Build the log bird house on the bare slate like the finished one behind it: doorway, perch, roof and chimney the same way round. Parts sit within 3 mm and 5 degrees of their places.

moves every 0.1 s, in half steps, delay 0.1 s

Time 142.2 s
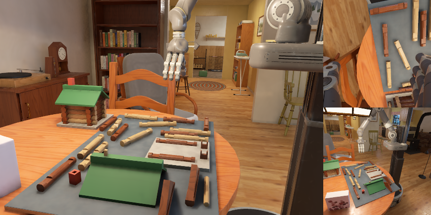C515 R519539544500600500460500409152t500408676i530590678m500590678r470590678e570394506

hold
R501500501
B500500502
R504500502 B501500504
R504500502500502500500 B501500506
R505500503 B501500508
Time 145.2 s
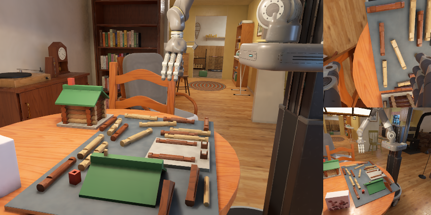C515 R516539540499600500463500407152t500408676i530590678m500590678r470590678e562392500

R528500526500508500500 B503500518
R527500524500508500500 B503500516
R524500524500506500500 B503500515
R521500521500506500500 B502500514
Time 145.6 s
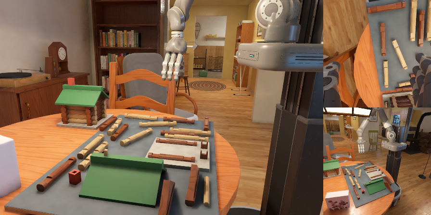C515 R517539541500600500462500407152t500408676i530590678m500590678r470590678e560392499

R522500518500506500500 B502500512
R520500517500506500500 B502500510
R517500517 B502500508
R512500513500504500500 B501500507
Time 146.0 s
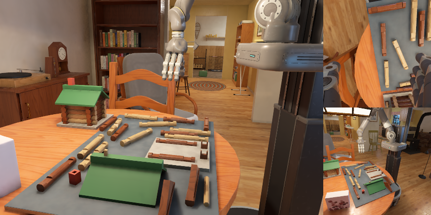C515 R517539542500600500461500408152t500408676i530590678m500590678r470590678e560392499

R511500512500504500500 B501500505
R509500508 B501500503
R507500507500502500500
R505500506
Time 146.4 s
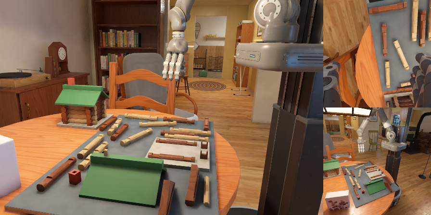C515 R518539543500600500461500408152t500408676i530590678m500590678r470590678e560392499

R504500504500502500500
hold
R500500500
hold
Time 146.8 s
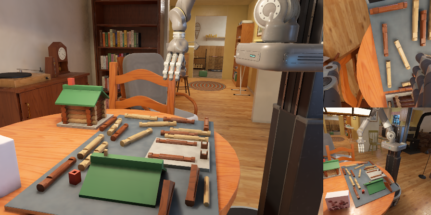C515 R519539544499600500459500409152t500408676i530590678m500590678r470590678e560392500

hold
R505500509500496500500t500502500i500498500m500498500r500498500
R510500523500490500500t500511500i500489500m500489500r500489500
R518500545500482500500t500512500i500488500m500488500r500488500
R529500566500474500500t500511499i500489499m500489499r500489499
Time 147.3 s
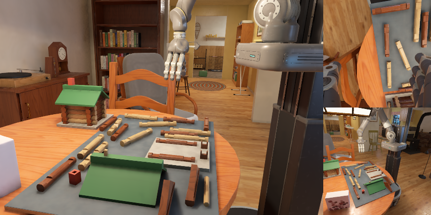C515 R519539545500600500462500408152t500409676i530589678m500589678r470589678e561392501

R539500583500464500500t500508499i500490499m500490499r500490499
R544500598500458500500t500507500i500489500m500489500r500489500
R544500595500460500500t500506500i500488500m500488500r500488500
R538500582500464500500t500506500i500488500m500488500r500488500
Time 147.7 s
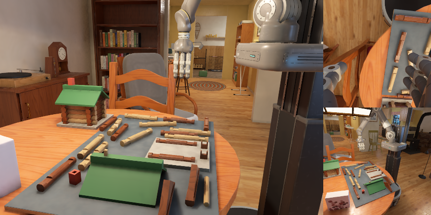C515 R528539564500600500489500401126t500423676i530572678m500572678r470572678e566396512

R527500561501474499500t500507499i500488500m500488500r500488500
R519498542503482500500t500508499i500488500m500488500r500488500e524512527
R510500523501490501500t500509499i500488500m500488500r500488500e526508520
R506500513501496501500t500510500i500488500m500488500r500488500e516504512
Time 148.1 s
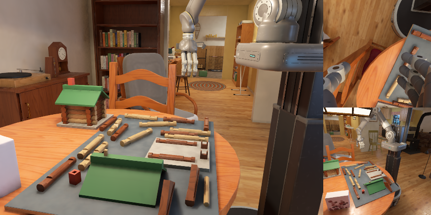C515 R534540578500600500511499401104t500431676i530558678m500558678r470558678e571400520

R502500506501498499500t500510500i500488500m500488500r500488500e507502505
Rt500511500i500488500m500488500r500488500
R499500499500500500500t500511500i500488500m500488500r500488500
Rt500511500i500488500m500488500r500488500
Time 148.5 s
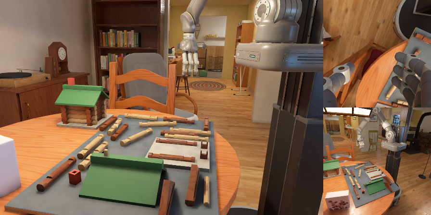C515 R535540580500600500513500401080t500441676i530544678m500544678r470544678e574401522

Rt500512500i500488500m500488500r500488500
Rt500512500i500489500m500489500r500489500
Rt500512500i500495500m500495500r500495500
Rt500512500i500496500m500496500r500496500
